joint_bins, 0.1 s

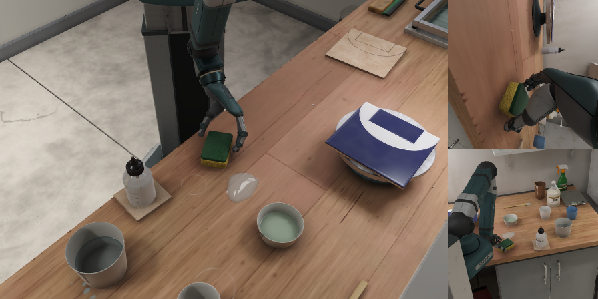R joints -17 68 140 -80 -55, 415 88 31, 54 -35 -76, 54 84 0, 87, tips 15 -4 124, 21 98 125, 4 98 125. Torso joints 804. Camera 1136 52 798, -67 5 -74, 6 100 0

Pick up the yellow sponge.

129 129 127 128 128 230 128 128 128 128 128 128 128 128 128 128
